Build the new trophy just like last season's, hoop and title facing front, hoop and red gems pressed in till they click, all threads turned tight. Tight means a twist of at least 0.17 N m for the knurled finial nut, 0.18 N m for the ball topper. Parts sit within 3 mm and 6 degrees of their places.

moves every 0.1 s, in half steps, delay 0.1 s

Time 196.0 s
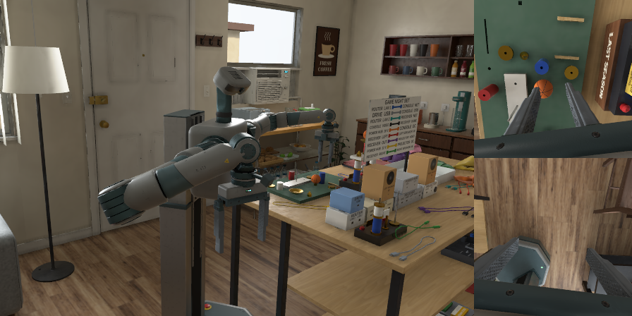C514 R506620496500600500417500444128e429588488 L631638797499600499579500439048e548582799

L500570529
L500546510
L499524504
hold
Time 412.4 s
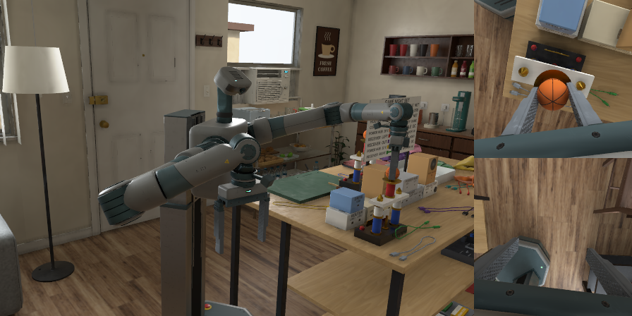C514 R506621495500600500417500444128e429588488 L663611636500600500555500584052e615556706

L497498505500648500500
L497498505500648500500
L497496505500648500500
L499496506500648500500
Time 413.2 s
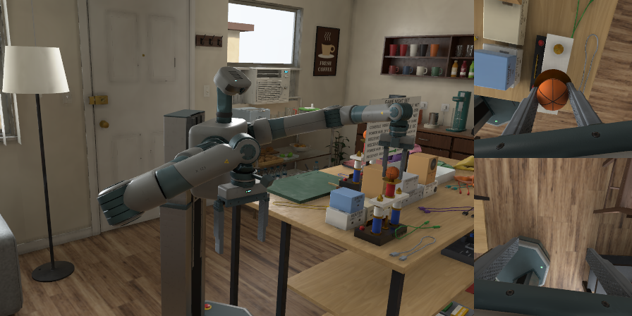C514 R506621495500600500417500444128e429588488 L663611636500600500585500448052e615559706

L501496506500650500500
L501496506500648498500
L501496506500648498500
L501496504500648498500
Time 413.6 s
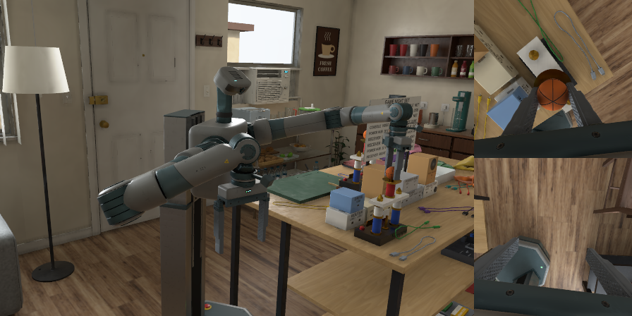C514 R506621495500600500417500444128e429588488 L662611636500600500509500400052e616561706

L501496504500648500500
L501496504500640500500
L501496504500602500500
L502496502500560500500
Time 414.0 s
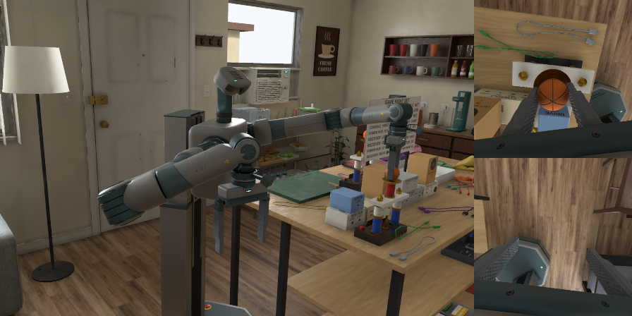C514 R506621495500600500417500444128e429588488 L663611636500600500436500423052e616563705

hold
hold
hold
hold
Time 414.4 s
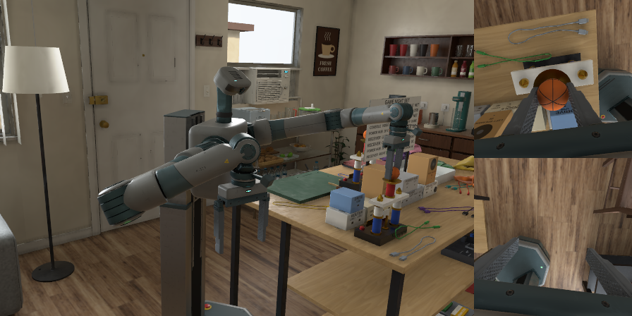C514 R506621495500600500417500444128e429588488 L663611637499600501423500436052e616563705

L502496502498454498511
L502496502498410498500
L499496504500376500500e496488501
L497498504500364500500
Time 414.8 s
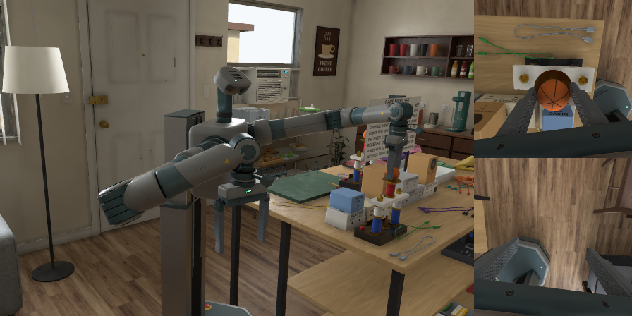C514 R506621495500600500417500444128e429588488 L663611636500600500443500418063e616563705

L497498504500360500500
L497498504500360500500
L498498502498358500500
L500498502498358500500
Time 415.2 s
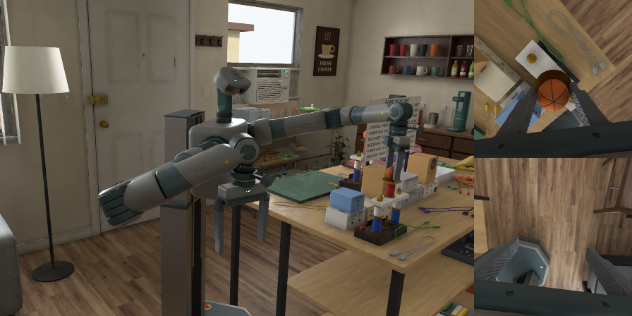C514 R506621495500600500417500444128e429588488 L663611636500600500516500401063e616561705

L499498504500358500500
L499498504500358500500
L497498504500358500500
L498498502500358500500
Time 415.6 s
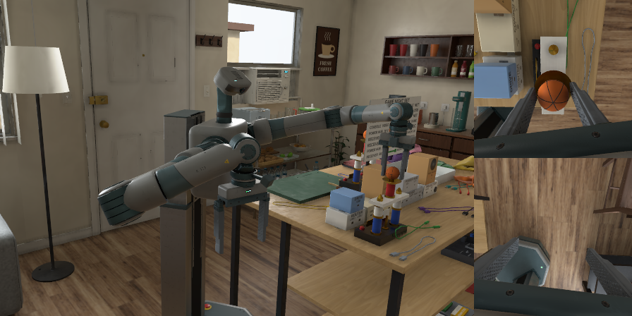C514 R506621495500600500417500444128e429588488 L663611636500600500581500442063e616560705

L498498502500358500500e496488497
L498498502500358500500
L499498504500358500500
L499498504498360500500
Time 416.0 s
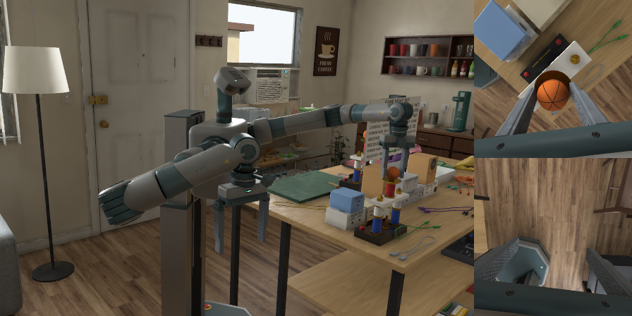C514 R506621495500600500417500444128e429588488 L663611636500600500599500517063e615558705

L497500504498360500500
L497500504500358500500
L498498502500358500500
L500496502500358500500
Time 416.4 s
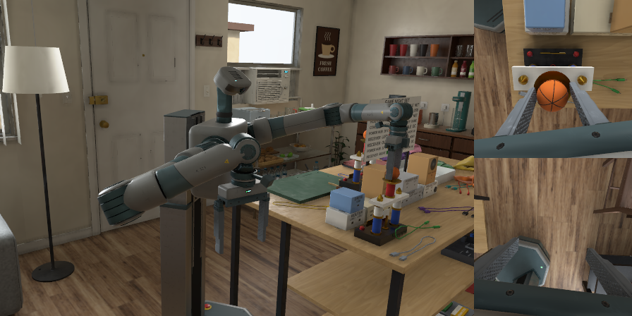C514 R506621495500600500417500444128e429588488 L663611637500600500558500581063e615557706

L500498502500358500500e495484495
L499498504500358500500
L497498504500358500500
L497498504500366500500
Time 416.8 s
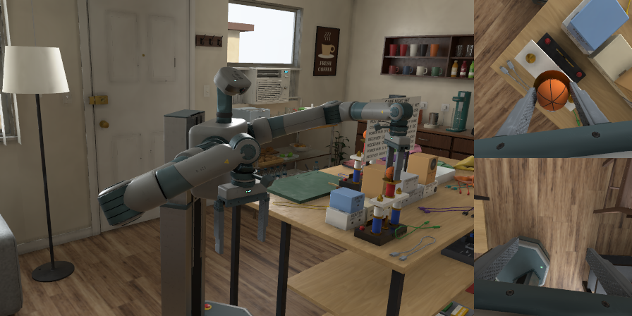C514 R506621495500600500417500444128e429588488 L663611636500600500493500600063e614554706

L498498502500402500500
L498498502500450500482
L498498502500518500500
L497498504500576500500
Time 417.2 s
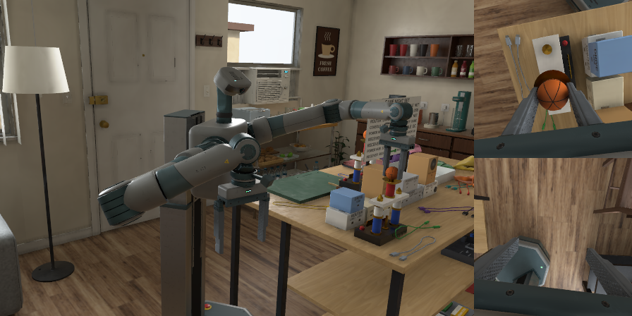C514 R506621495500600500417500444128e429588488 L663611636500600500439500579052e614553706

L497498504500612500500
L497498504500630500491
L497498504500636500500
L497498504500636500500
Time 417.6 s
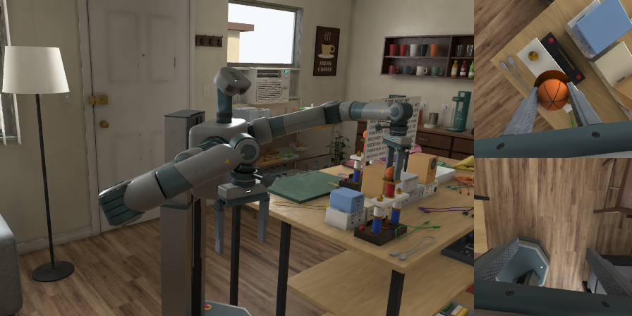C514 R506621495500600500417500444128e429588488 L663611636500600500493500600052e614554706

L497498504500636500500
L497498504500636500500
L497498504500638500500e500508498
L499498504500638500500
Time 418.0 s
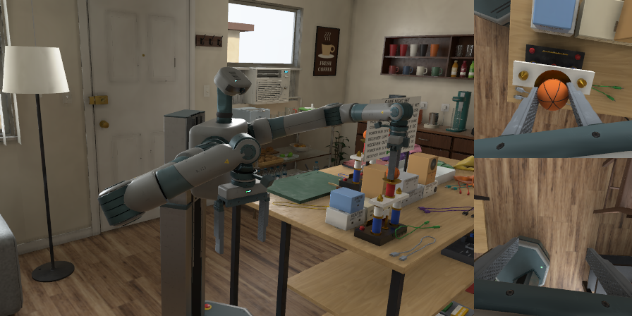C514 R506621495500600500417500444128e429588488 L663611636500600500563500577052e615557706

L499498504500638500500
L499498506500638500500
L499498506500638500500
L499498506500638500500
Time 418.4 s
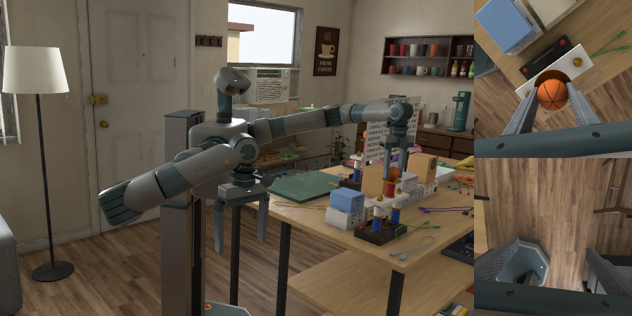C514 R506621495500600500417500444128e429588488 L663611636500600500599500512052e615558705

L499498504500636500500
L499498504498636500500
L499498504498638500500
L499498504500638500500
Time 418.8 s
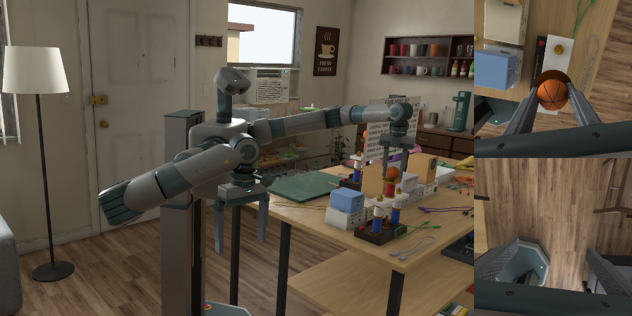C514 R506621495500600500417500444128e429588488 L663611636500600500580500441052e616560705

L499498504500638500500
L499498504500638500500
L499498504500640500500
L499498504498634500500e500502498
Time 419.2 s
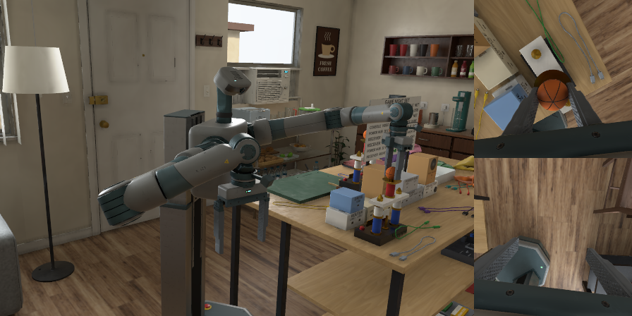C514 R506621495500600500417500444128e429588488 L663611636500600500519500402052e616561705

L499498504498600500500
hold
hold
L497498505500516500500
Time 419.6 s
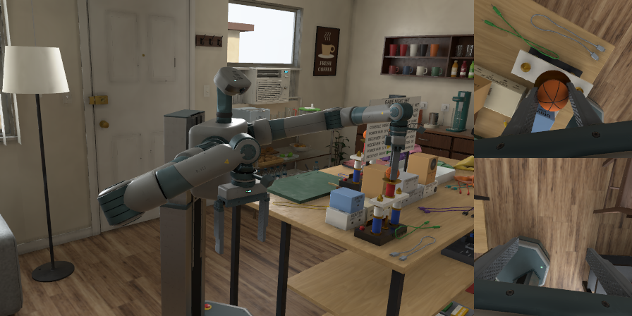C514 R506621495500600500417500444128e429588488 L663611636500600500471500404052e616562705

hold
hold
L497498505500508500526
hold
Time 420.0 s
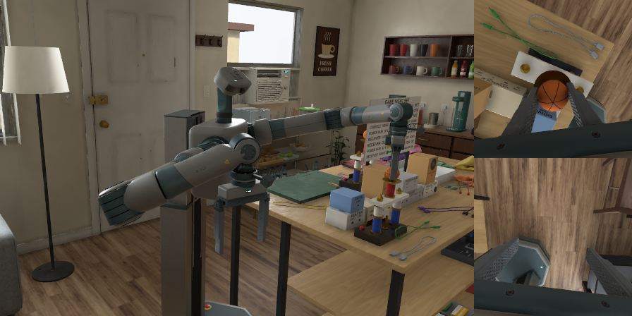C514 R506621495500600500417500444128e429588488 L663611636500600500469500405052e616562706

hold
hold
L498496500
L498488500500500500500
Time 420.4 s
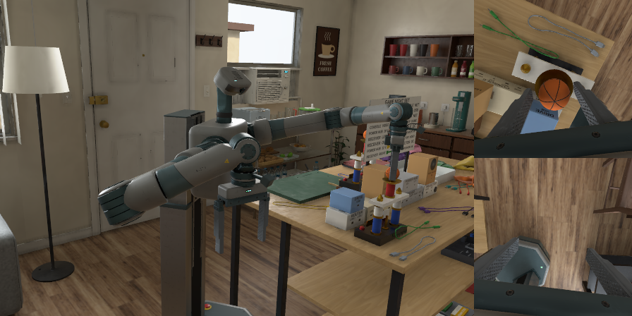C514 R506621495500600500417500444128e429588488 L663611637500600500466500406078e616562706

L498474502
L497448504500498500500
L495426505500496500500e490450481
L484406507e482430488
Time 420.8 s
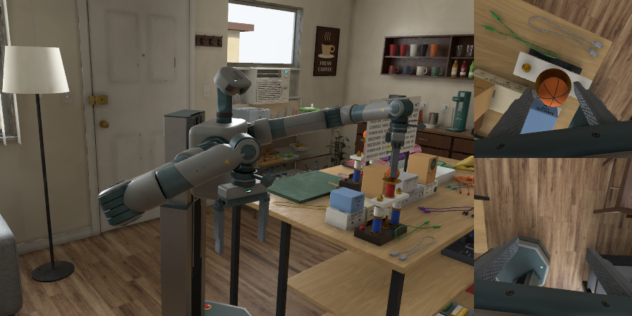C514 R506621495500600500417500444128e429588488 L663606637500600500466500406078e616560705

L469398514500496498500e474416507
L437420528e473426541
L410452540e475448570
L398480546
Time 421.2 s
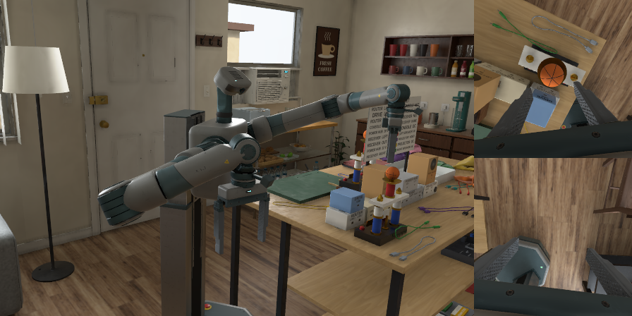C514 R506621495500600500417500444128e429588488 L657592638501600500468500405078e612548706

L401494545
L421498535
L442500525
L466500515
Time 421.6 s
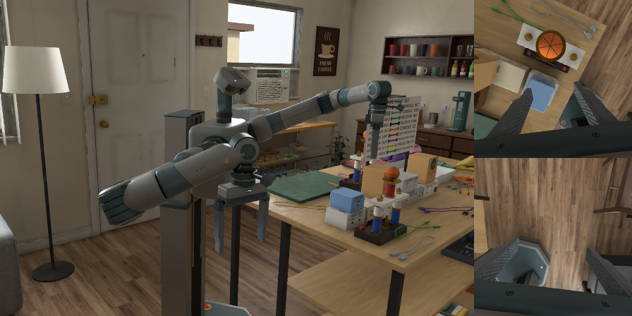C514 R506621495500600500417500444128e429588488 L644591644501600500468500405078e609544719

L482500508
hold
L495498503500500502500
hold
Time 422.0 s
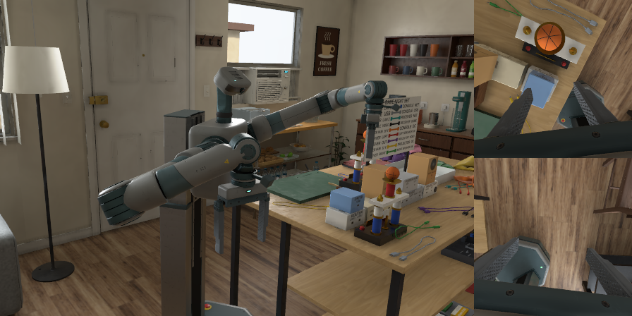C514 R506621495500600500417500444128e429588488 L640591646501600500468500405078e608544722

hold
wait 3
L498500500
hold
hold
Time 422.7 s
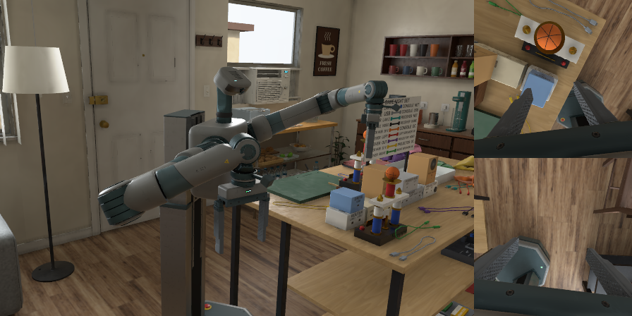C514 R506621495500600500417500444128e429588488 L640591646500600500468500405078e608544722

hold
hold
hold
hold
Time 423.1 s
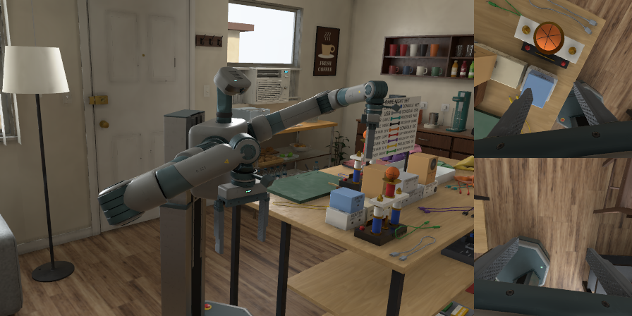C514 R506621495500600500417500444128e429588488 L640591645500600500468500405078e608545722

hold
hold
hold
hold
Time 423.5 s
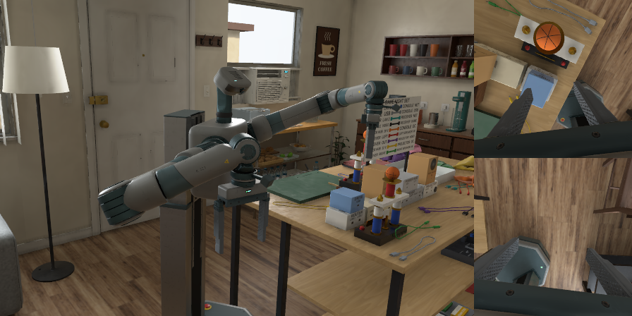C514 R506621495500600500417500444128e429588488 L640591645500600500468500405078e608545722

done
